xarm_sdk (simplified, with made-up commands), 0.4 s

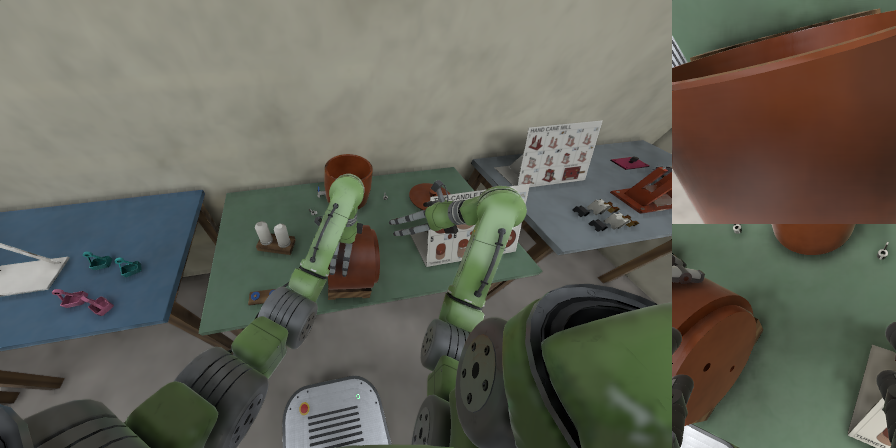R 520 -331 281, 60 30 -74, 40 -92 -6, 126, tips 18 -74 147, 18 74 147, -18 74 147, -18 -74 147. L 508 -115 185, 1 0 -100, 92 -38 1, 126, tips 19 97 130, 18 -94 134, -18 -89 136, -18 103 128. Base. Head -10 50. Camera 110 -16 802, 63 -11 -77, -17 -98 0
right.set_servo_cartesian([519.7, -330.5, 280.7, -175.7, -42.0, 20.5])
right.set_gripper_position(850)
right.move_thumb(18.4, -73.8, 146.7)
right.move_index(18.4, 73.6, 146.7)
right.move_middle(-18.4, 73.6, 146.7)
right.move_ring(-18.4, -73.6, 146.7)
left.set_servo_cartesian([508.3, -114.5, 184.7, 179.6, -0.1, 67.4])
left.set_gripper_position(850)
left.move_thumb(18.6, 97.2, 130.3)
left.move_index(18.4, -94.2, 133.6)
left.move_middle(-18.4, -89.4, 136.5)
left.move_ring(-18.4, 103.4, 127.7)
base.move(0.0, 0.0, 0.0)
head.move(-10.1, 50.0)

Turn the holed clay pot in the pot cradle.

right.set_servo_cartesian([519.6, -330.2, 281.0, -175.7, -42.0, 20.5])
left.set_servo_cartesian([512.4, -114.1, 225.2, 180.0, -0.1, 71.9])
left.move_thumb(18.6, 101.0, 127.4)
left.move_index(18.4, -102.1, 129.6)
left.move_middle(-18.4, -101.4, 128.8)
left.move_ring(-18.4, 102.3, 128.2)
base.move(0.2, 0.0, 0.0)
